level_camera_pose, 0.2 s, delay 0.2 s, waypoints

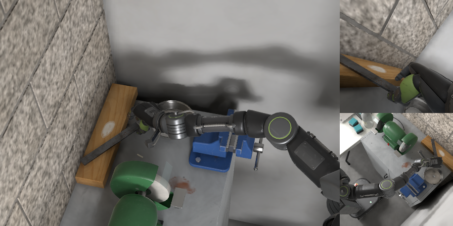R -164 1465 1053, -39 91 15, -52 -35 78, 23, tips 16 23 113, 18 75 113, 6 50 70, -12 46 64, -26 44 58. Camera 2421, -3 80 60, 100 3 0
R459866513461591515448465578023t500500500i500500500m500500500r500500500l500500500

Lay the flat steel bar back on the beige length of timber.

R453866517459588525448455572023i500502500
